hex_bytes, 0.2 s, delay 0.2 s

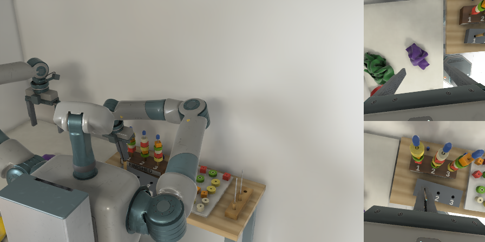R -235 978 1444, 11 97 23, 90 0 -44, 3. L -556 861 1492, 0 100 0, 92 0 -40, 128. Base. Camera 1090, 0 49 87, 100 -1 0

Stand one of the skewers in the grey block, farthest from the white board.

7E27F4888800800800FFF800800800800800800000800800800
